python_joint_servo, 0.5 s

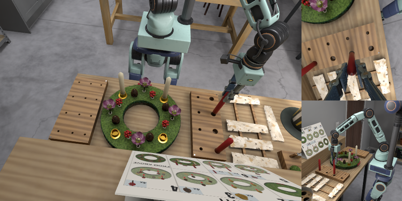R joints -25 27 19 101 -10 54 137, 405 311 157, 0 0 -100, -100 -1 0, 21. Torso joints 425. Base. Camera 853 7 716, -56 0 -83, -11 99 7
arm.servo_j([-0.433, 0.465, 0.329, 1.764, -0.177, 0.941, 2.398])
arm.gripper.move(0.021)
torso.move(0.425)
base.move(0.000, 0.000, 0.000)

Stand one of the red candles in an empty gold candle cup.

arm.servo_j([-0.275, 0.337, 0.302, 1.754, -0.113, 1.069, 2.178])
arm.gripper.move(0.015)
